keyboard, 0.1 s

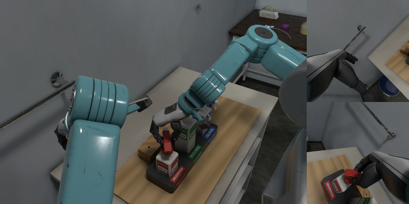R 16 575 544, -1 100 0, -98 0 19, 16, tips 10 30 124, 22 58 125, 5 63 126. L -152 406 347, 0 100 0, 76 0 -65, 96, tips 15 12 123, 21 -106 124, 4 -106 125. Base. Camera 764, -2 62 79, 100 4 0

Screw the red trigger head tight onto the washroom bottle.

R> e4 x15
